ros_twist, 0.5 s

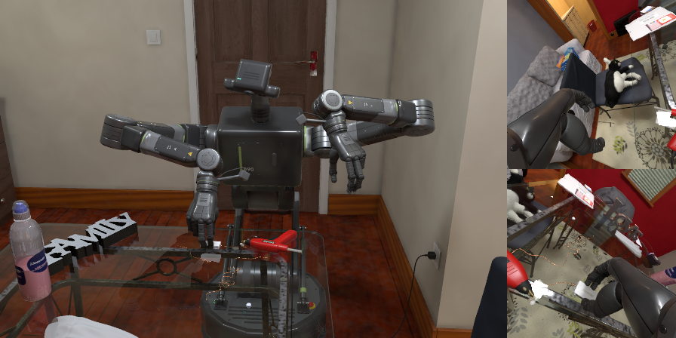R 545 -114 31, 1 0 -100, 100 -8 1, 22, tips 15 24 125, 24 61 125, 7 61 126, -10 40 60, -21 40 54. L 469 250 184, 0 -1 -100, -83 -56 0, 61, tips 15 -9 124, 24 -85 125, 7 -85 125, -10 -40 66, -21 -39 60. Camera 1723 112 685, -93 -8 -35, -8 100 -1

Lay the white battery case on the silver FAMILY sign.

right_twist: {linear: {x: 0.000, y: -0.001, z: 0.046}, angular: {x: 0.00, y: 0.00, z: 0.00}}
right_gripper: {position: 0.007}
right_thumb: {thumb_x: 0.000, thumb_y: 0.000, thumb_z: 0.000}
right_index: {index_x: 0.000, index_y: 0.000, index_z: 0.000}
right_middle: {middle_x: 0.000, middle_y: 0.000, middle_z: 0.000}
right_ring: {ring_x: 0.000, ring_y: 0.002, ring_z: -0.005}
right_little: {little_x: -0.001, little_y: 0.003, little_z: -0.004}
left_twist: {linear: {x: -0.001, y: 0.000, z: 0.001}, angular: {x: 0.00, y: 0.00, z: 0.00}}
left_gripper: {position: 0.061}
left_thumb: {thumb_x: 0.000, thumb_y: 0.000, thumb_z: 0.000}
left_index: {index_x: 0.000, index_y: 0.000, index_z: 0.000}
left_middle: {middle_x: 0.000, middle_y: 0.000, middle_z: 0.000}
left_ring: {ring_x: 0.000, ring_y: 0.000, ring_z: 0.000}
left_little: {little_x: 0.000, little_y: 0.000, little_z: 0.000}
